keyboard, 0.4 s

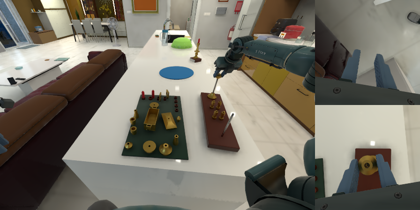R 347 300 659, -1 86 50, 100 -1 4, 31. L -522 365 243, -1 100 -1, 59 0 -80, 27. Base. Head -22 38. Camera 486, 0 62 79, 100 0 0

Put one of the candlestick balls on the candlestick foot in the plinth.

R> f9 s1 x31
